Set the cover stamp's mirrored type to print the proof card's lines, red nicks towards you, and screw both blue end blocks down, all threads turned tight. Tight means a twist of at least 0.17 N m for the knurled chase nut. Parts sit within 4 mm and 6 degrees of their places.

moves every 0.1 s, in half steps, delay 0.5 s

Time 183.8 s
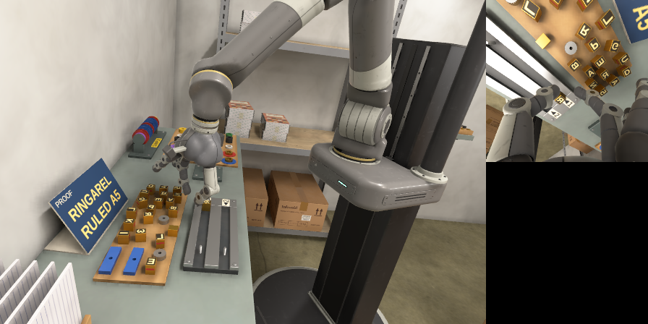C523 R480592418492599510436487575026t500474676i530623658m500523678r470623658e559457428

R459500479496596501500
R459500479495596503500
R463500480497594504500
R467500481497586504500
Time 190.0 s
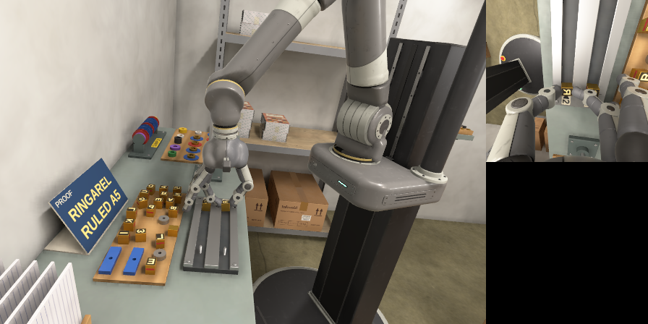C523 R501598425510599501401510497016t500479675i530598675m500519677r470598675e557454439

R500498502t500499500i500501500m500501500
R500496502t500498500i500501500m500502500
R500484500t500497500m500502500
R500474500
R494472501500490502500i500509495m500502500r500509495
R484476502500474502500t500499500i500515491r500516491
R469486501500450502500t500499500i500519487r500520487
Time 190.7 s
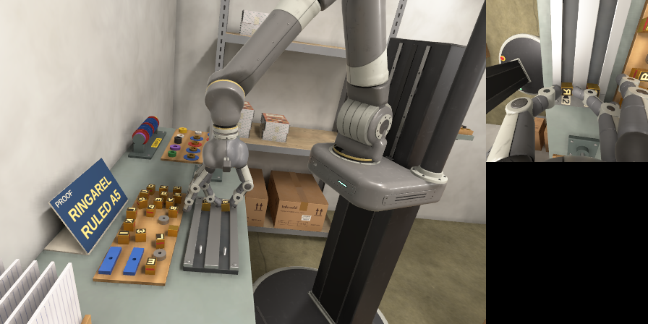C523 R501598425510599501401510497018t500478676i530597675m500520678r470598675e557454439

R457496503500426502500t500499500i500516488m500501500r500516488
R448500506500412502500i500512491
R443500505497406504500i500507494r500508493
R443500505495402503500i500504497r500505496
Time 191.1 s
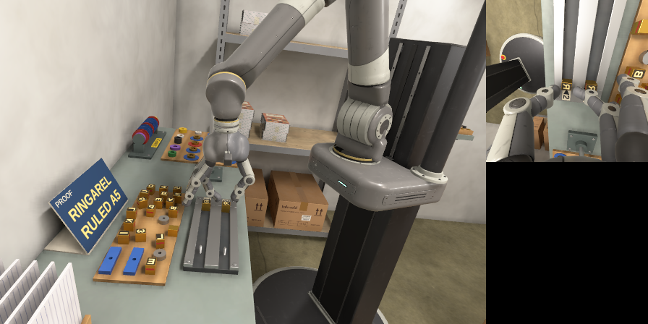C523 R501593426509600501401509494023t500475676i530600675m500522678r470599675e560453441

R442500507495402503500r500505496
R442500507495404503500i500501499r500504496
R444500506496406501500r500502498
R444500506496408501500r500503497
